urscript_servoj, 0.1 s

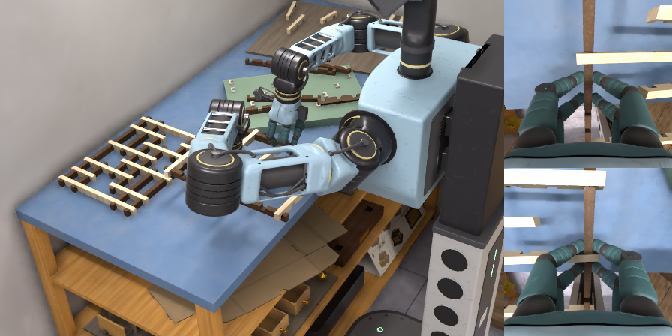R joints 78 22 -80 116 -103 99 0, 373 -11 893, 10 1 -100, 1 -100 -1, 5, tips 19 -10 130, 19 11 131, -19 10 130, -19 -11 131. L joints 123 65 -125 133 -87 72 -26, 376 209 891, 9 -6 -99, -1 -100 6, 5, tips 19 11 130, 19 -11 131, -19 -11 131, -19 11 131. Torso joints 625. Base. Camera -421 1205 1911, 48 -64 -60, -83 -56 -6
servoj([1.3664, 0.3922, -1.3900, 2.0201, -1.7985, 1.7346, 0.0012]) # right
rq_move(243) # right
set_thumb([0.019, -0.010, 0.130]) # right
set_index([0.019, 0.011, 0.131]) # right
set_middle([-0.019, 0.010, 0.130]) # right
set_ring([-0.019, -0.011, 0.131]) # right
servoj([2.1469, 1.1334, -2.1864, 2.3220, -1.5117, 1.2566, -0.4607]) # left
rq_move(243) # left
set_thumb([0.019, 0.011, 0.130]) # left
set_index([0.019, -0.011, 0.131]) # left
set_middle([-0.019, -0.011, 0.131]) # left
set_ring([-0.019, 0.011, 0.131]) # left
set_torso([0.625])
set_base([0.000, 0.000, 0.0000])

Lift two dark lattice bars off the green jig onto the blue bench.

servoj([1.3528, 0.3967, -1.4073, 2.0161, -1.8205, 1.7164, -0.0080]) # right
rq_move(255) # right
set_thumb([0.019, 0.008, 0.121]) # right
set_index([0.019, -0.018, 0.114]) # right
set_middle([-0.019, -0.019, 0.112]) # right
set_ring([-0.019, 0.019, 0.112]) # right
servoj([2.1311, 1.1304, -2.1954, 2.3193, -1.5309, 1.2412, -0.4612]) # left
rq_move(255) # left
set_thumb([0.019, -0.005, 0.123]) # left
set_index([0.019, 0.020, 0.112]) # left
set_middle([-0.019, 0.020, 0.111]) # left
set_ring([-0.019, -0.019, 0.112]) # left
set_base([0.000, 0.000, -0.0001])
